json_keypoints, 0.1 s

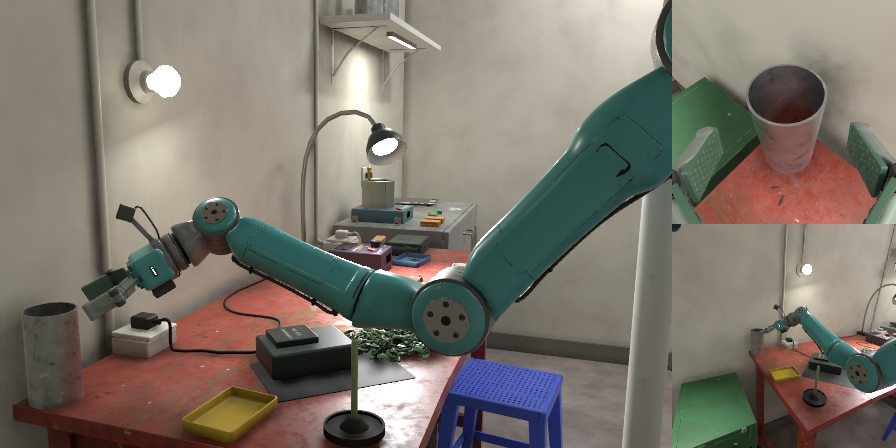R 1118 87 144, 65 60 -45, 68 -73 0, 96. Camera 462 796 413, 33 -93 -16, -94 -34 0
{"arm": {"points": [1039.3, 14.8, 198.0, 1078.4, 130.0, 143.4, 1157.2, 44.9, 143.6]}}

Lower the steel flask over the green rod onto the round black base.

{"arm": {"points": [1049.3, 22.3, 187.3, 1088.3, 137.6, 132.9, 1167.3, 52.6, 133.1]}}
